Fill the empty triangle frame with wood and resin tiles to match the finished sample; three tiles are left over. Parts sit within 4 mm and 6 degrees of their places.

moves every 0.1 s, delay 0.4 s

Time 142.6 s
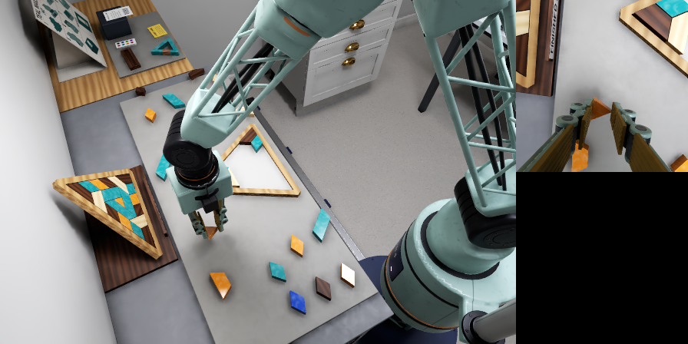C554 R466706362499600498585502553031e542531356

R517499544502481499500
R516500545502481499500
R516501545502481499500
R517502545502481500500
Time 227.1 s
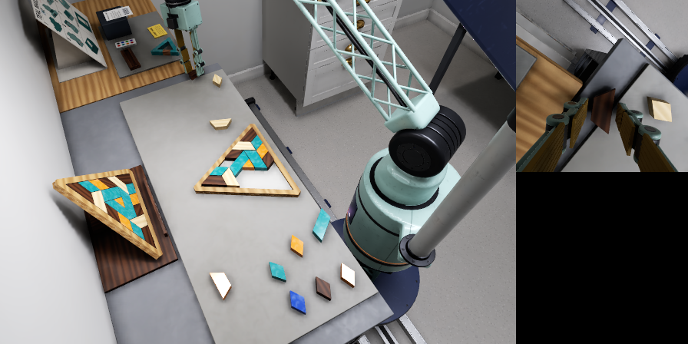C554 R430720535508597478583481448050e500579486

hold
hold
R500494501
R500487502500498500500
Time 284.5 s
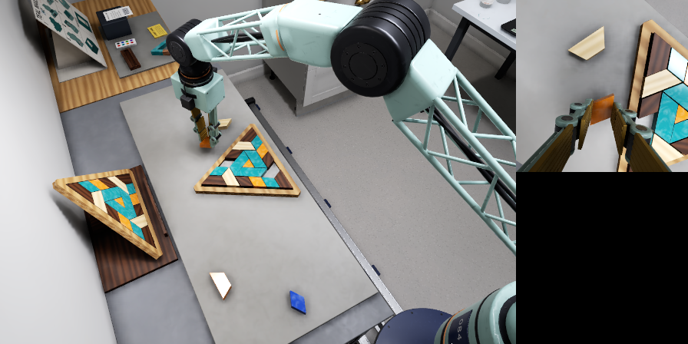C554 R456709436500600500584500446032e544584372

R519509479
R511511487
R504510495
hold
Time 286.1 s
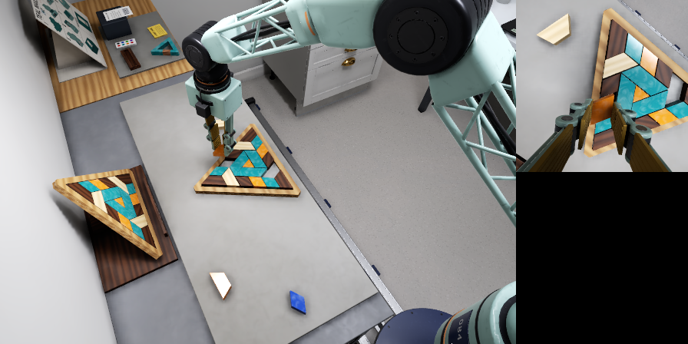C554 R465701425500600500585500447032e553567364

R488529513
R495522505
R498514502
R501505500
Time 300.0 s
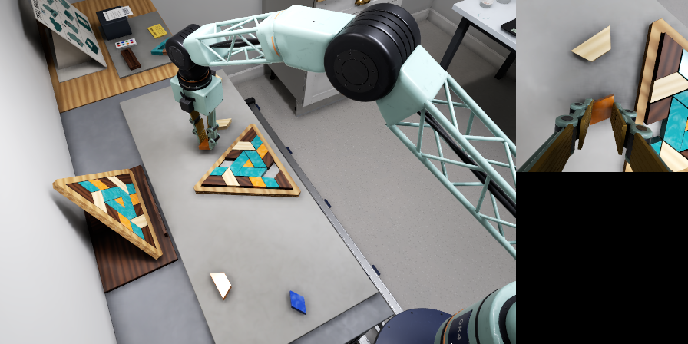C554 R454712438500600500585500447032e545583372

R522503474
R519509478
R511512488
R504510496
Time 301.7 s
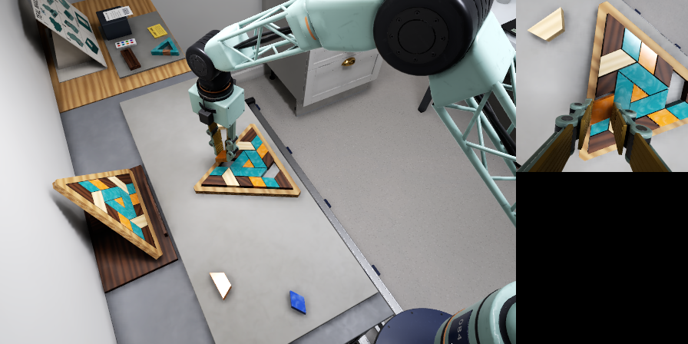C554 R468704421500600500585500447032e554565362

R480528524
R489529513
R495522505
R498513502502500502500
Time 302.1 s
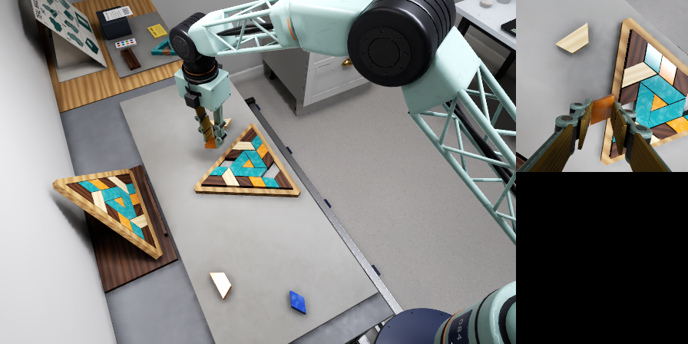C554 R457705434502600498584497447032e545583372

R500506500
hold
hold
hold
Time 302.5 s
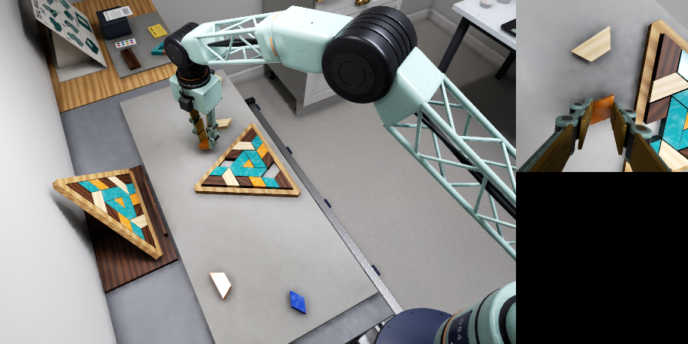C554 R453716439501600499584499447032e542590375

hold
R499502500
R499504500
R500506500
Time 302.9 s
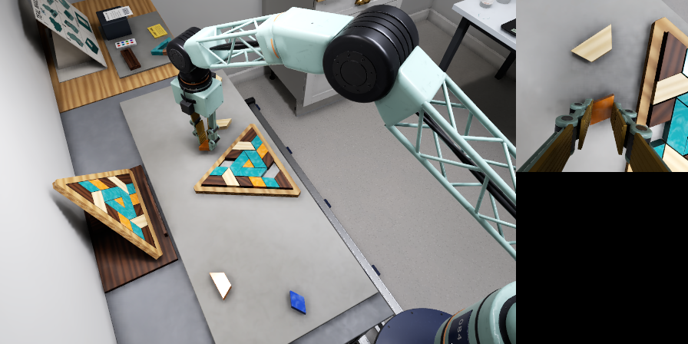C554 R453717439500600500584500447032e542589374

R500505500
R500503500
R500500500
hold
hold
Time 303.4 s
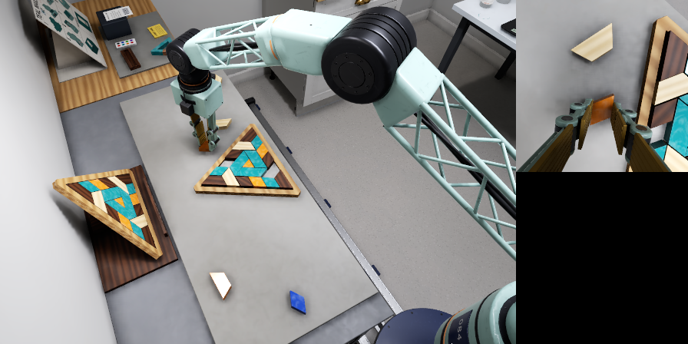C554 R453718439500600500585500447032e542590375

hold
hold
hold
R500500500500500500518
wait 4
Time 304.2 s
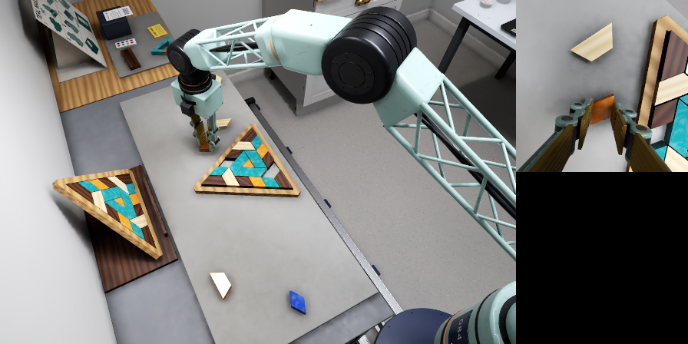C554 R453718439500600500585500447032e542590375

hold
hold
hold
R500500500500500500472
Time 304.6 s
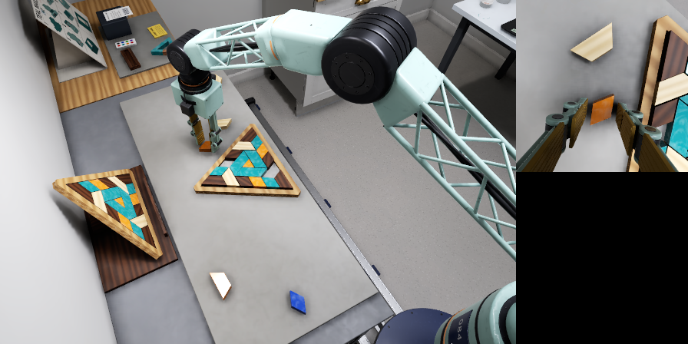C554 R453718439500600500584500447050e542590375

hold
hold
hold
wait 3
R500494500
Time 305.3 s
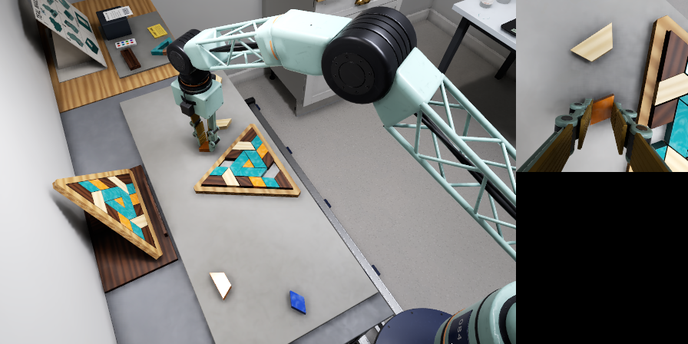C554 R453718439500600500584500447032e542590375

R500487499
R504477494
R510473489
R517476481
R520485476
R522492473
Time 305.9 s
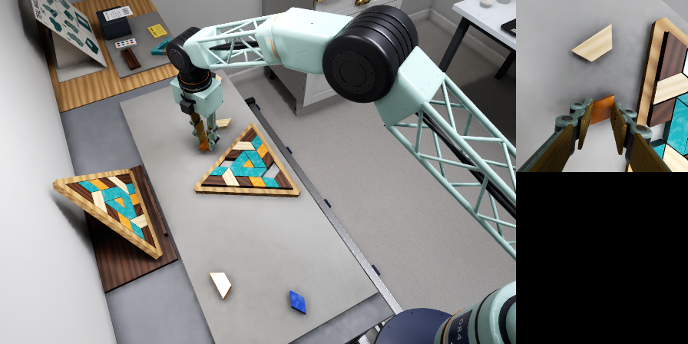C554 R453715439500600500584500447032e543586373

R523497473
R522504474
R519509478499501498500
R511511487
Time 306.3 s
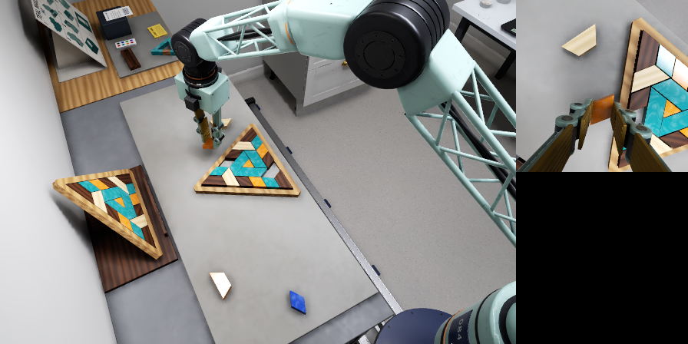C554 R460706430498600501584502447032e550572366

R504510495
R501506499
R500502500
hold
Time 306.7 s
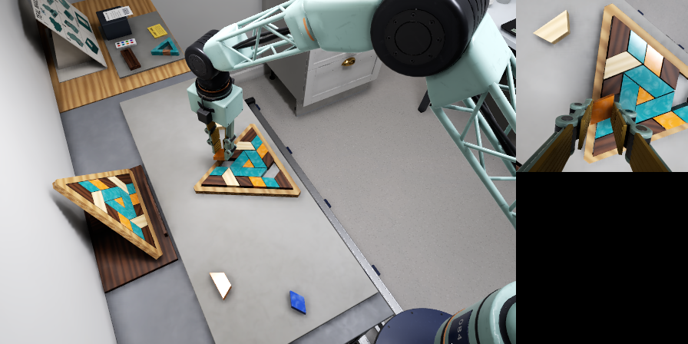C554 R469708420499600501584502446032e554565361

hold
hold
R500502500
R500504500500499501500
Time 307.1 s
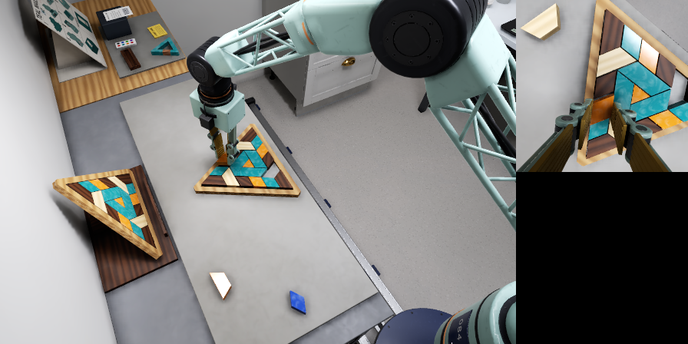C554 R469710420500600500584500446032e553566362

R500505500
R500505500
R500505500
R500505500
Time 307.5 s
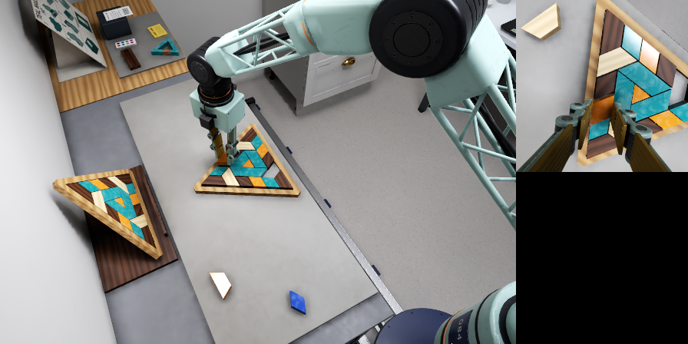C554 R469711420500600500584500446032e553566362

R500505500
R500505500
hold
R500500500500500500510
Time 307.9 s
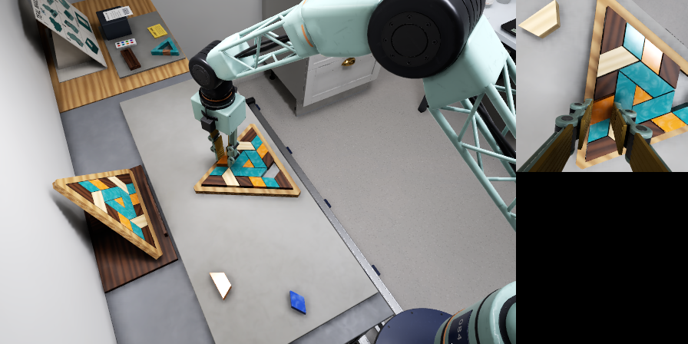C554 R469713420499600500585501447032e553566362

R500500500500500500505
hold
hold
hold
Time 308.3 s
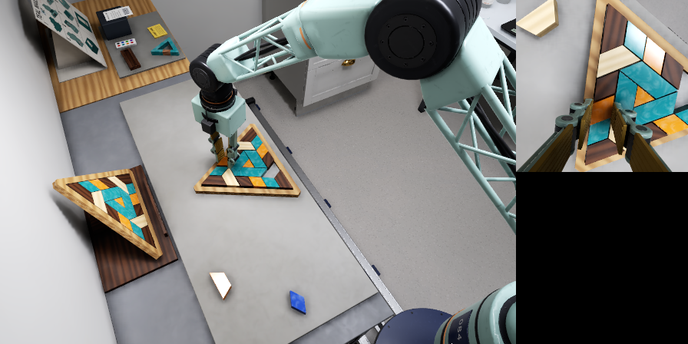C554 R469715420499600500585501447032e552567363

hold
R500494500
R500487501500501500513
R499479509500508500500
R496477519500514500500
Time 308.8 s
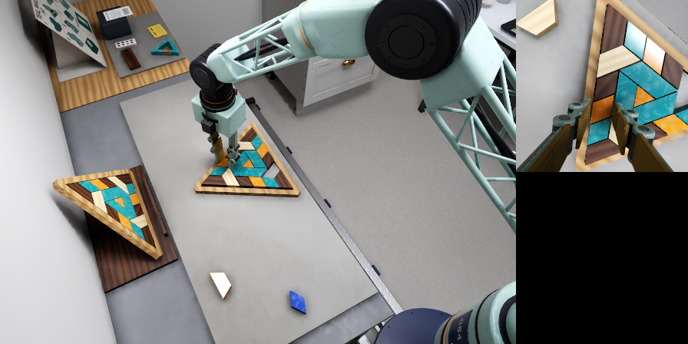C554 R469715420499600500585501447037e552567363

R495481530499517500500
R494488536499518500500
R493495540500518500500
R492498540500518500500
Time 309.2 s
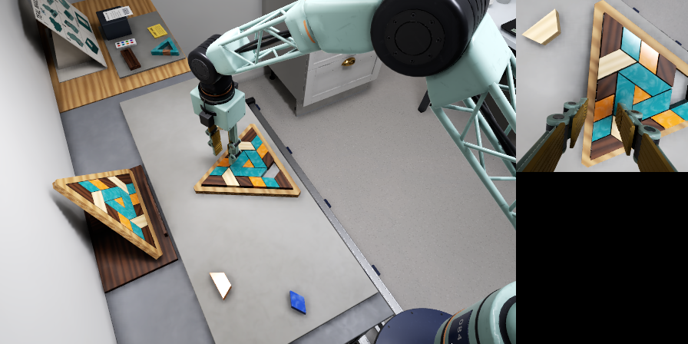C554 R469707423499600501578501438050e554566363

R493500540501518500500
R493503540501518500500
R492505540501517500500
R493509540501517500500
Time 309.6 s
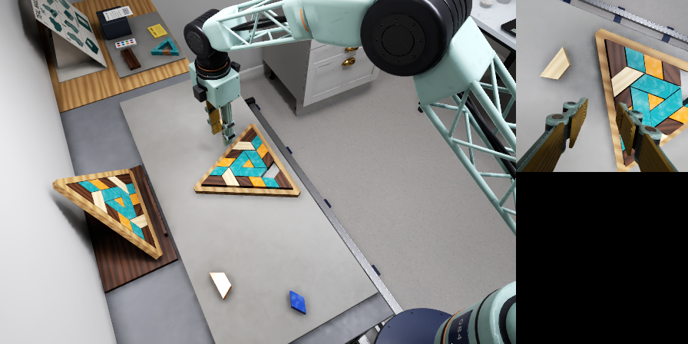C554 R465703439500600499559500419050e552575372

R493513534501518501500
R495516528502518501500
R497516518502514501500
R498513507501510501500
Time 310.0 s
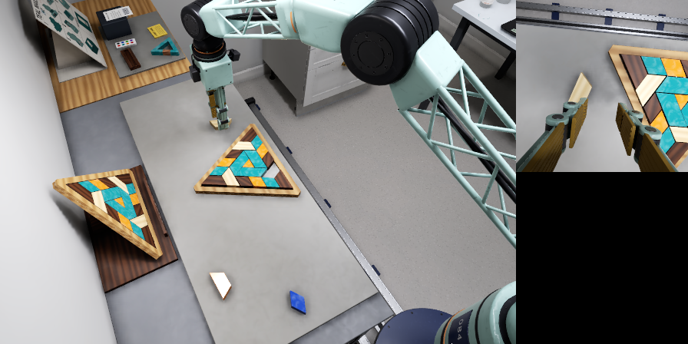C554 R462704456501600499536499407050e549589383

R499506501
hold
R500500500501500500500
hold
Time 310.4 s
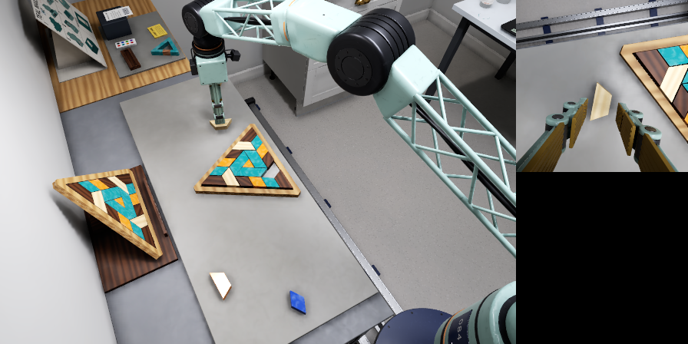C554 R461710464500600499515499401050e547599389

hold
R501508500
R502515500
R502518500
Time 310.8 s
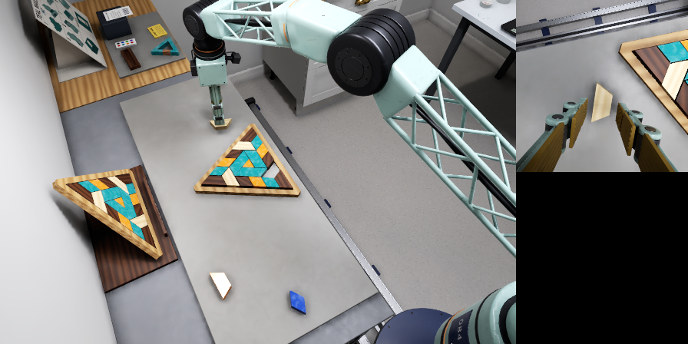C554 R461711464500600500514500401050e547598388

R502513500
R501509500
R500505500
hold
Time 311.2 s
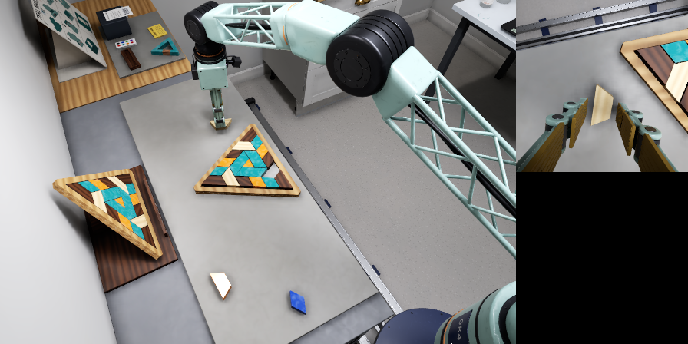C554 R461715464500600500514500401050e547599388

hold
R500500500500501500472
hold
hold
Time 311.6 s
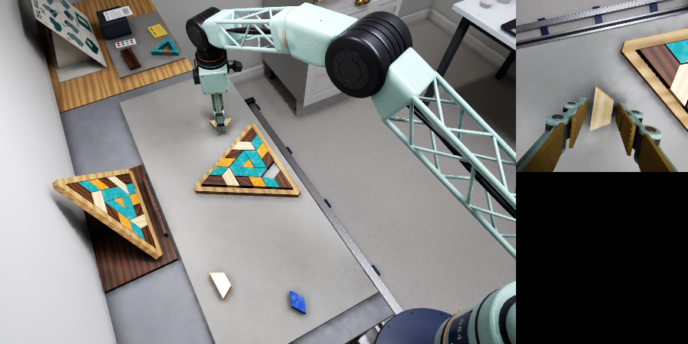C554 R462718464500600500514500401050e546600389

hold
hold
hold
hold
hold
